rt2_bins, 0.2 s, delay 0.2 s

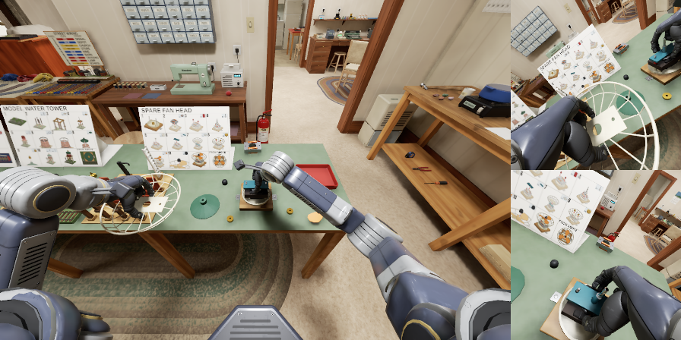R 549 -7 92, 0 21 -98, 100 0 0, 53, tips 15 13 124, 23 81 126, 6 81 125, -10 40 66, -22 39 60. L 382 310 194, 0 -6 -100, -100 0 0, 33, tips 15 -14 124, 16 -79 125, 6 -45 63, -10 -42 56, -22 -42 51. Base. Head 0 45. Camera 106 -7 609, 71 0 -70, 0 -100 0

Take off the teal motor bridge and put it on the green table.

0 128 128 128 128 128 128 155 128 130 128 128 125 128 128 125 128 128 128 128 128 128 128 128 128 128 128 128 128 207 128 128 128 128 128 128 128 128 128 128 128 128 128 128 128 128 128 128 128 128
